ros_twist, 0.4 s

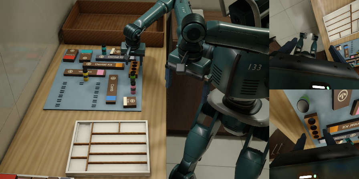R 57 -512 73, -25 -15 -96, 52 -85 0, 58. L 414 -44 348, 0 0 -100, 0 -100 0, 110. Base. Camera 1110 297 956, -62 -48 -62, -61 80 0

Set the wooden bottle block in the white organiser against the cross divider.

right_twist: {linear: {x: 0.000, y: -0.003, z: -0.051}, angular: {x: 0.00, y: 0.00, z: 0.02}}
right_gripper: {position: 0.058}
left_twist: {linear: {x: 0.000, y: 0.000, z: 0.000}, angular: {x: 0.00, y: 0.00, z: 0.00}}
left_gripper: {position: 0.110}
cmd_vel: {linear: {x: 0.000, y: 0.000}, angular: {z: 0.000}}
